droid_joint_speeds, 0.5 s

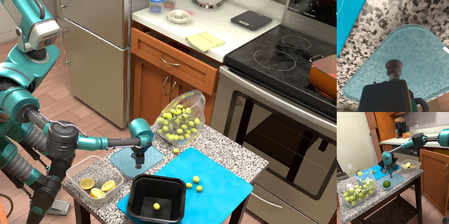R joints 120 40 -103 72 -87 77 -75, 536 -194 762, 0 0 -100, -96 -29 0, 0. Torso joints 321. Camera 697 -1186 1817, -6 79 -61, 99 13 8

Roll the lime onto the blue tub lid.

[0.00, 0.00, 0.00, 0.00, 0.00, 0.00, 0.00, 1.00, 0.000]
